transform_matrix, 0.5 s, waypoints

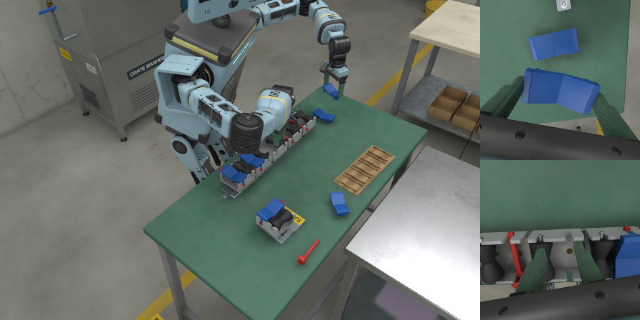R 337 -129 124, 0 1 -100, -17 -99 -1, 38. L 466 263 137, 1 0 -100, -72 69 -1, 93. Base. Camera 639 -1271 1150, -27 67 -69, 93 36 -3
right matrix: 0.986 -0.168 -0.002 0.337 -0.168 -0.986 0.006 -0.129 -0.002 -0.006 -1.000 0.124; gripper: 0.038
left matrix: -0.689 -0.725 0.005 0.466 -0.725 0.689 -0.004 0.263 -0.001 -0.007 -1.000 0.137; gripper: 0.093
base: 0.000 0.000 0.000

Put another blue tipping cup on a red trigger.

right matrix: 0.920 0.393 0.004 0.429 0.393 -0.920 -0.001 -0.281 0.004 0.003 -1.000 0.123; gripper: 0.032
left matrix: -0.567 -0.824 0.004 0.414 -0.824 0.567 0.002 0.150 -0.003 -0.002 -1.000 0.142; gripper: 0.087
